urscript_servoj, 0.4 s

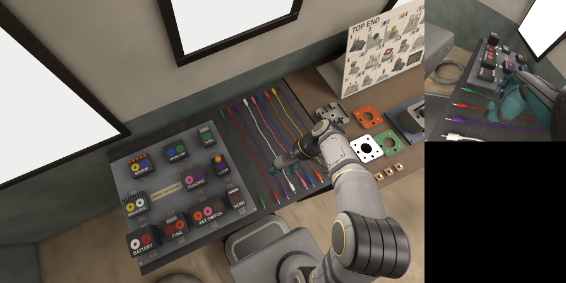R joints 26 20 -10 110 34 77 -112, 350 -107 140, -29 7 -96, 41 91 -6, 12, tips 14 21 91, 15 55 91, 5 36 63. Torso joints 584. Base. Camera 282 130 901, 35 -11 -93, -45 -89 -6
servoj([0.4624, 0.3417, -0.1765, 1.9124, 0.5932, 1.3513, -1.9482])
rq_move(217)
set_thumb([0.014, 0.021, 0.091])
set_index([0.015, 0.055, 0.091])
set_middle([0.005, 0.036, 0.063])
set_torso([0.584])
set_base([0.000, 0.000, 0.0000])

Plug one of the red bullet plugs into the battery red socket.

servoj([0.4482, 0.6288, -0.1043, 1.8793, 0.4890, 1.3016, -2.2144])
rq_move(252)
set_thumb([0.014, 0.025, 0.089])
set_index([0.015, 0.052, 0.090])
set_middle([0.005, 0.036, 0.061])
set_base([0.000, 0.000, -0.0001])
